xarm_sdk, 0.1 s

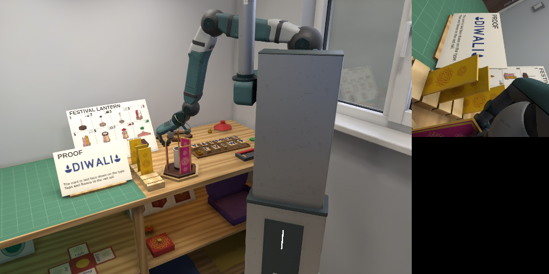R 122 582 154, 34 17 -93, -33 94 6, 0, tips 15 40 125, 22 53 126, 4 55 125. Base. Camera -1112 -71 729, 87 32 -37, 34 -94 -1
arm.set_servo_cartesian([122.1, 581.9, 153.7, 176.5, 21.9, -162.1])
arm.set_gripper_position(0)
arm.move_thumb(15.4, 40.1, 125.1)
arm.move_index(21.7, 53.3, 126.1)
arm.move_middle(3.8, 54.7, 125.3)
base.move(0.0, 0.0, 0.0)

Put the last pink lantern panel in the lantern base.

arm.set_servo_cartesian([121.9, 581.2, 148.4, 176.4, 21.9, -162.0])
arm.move_thumb(18.2, 58.1, 118.7)
arm.move_index(20.1, 40.9, 121.1)
arm.move_middle(4.2, 48.8, 122.4)
base.move(0.3, 0.0, 0.0)
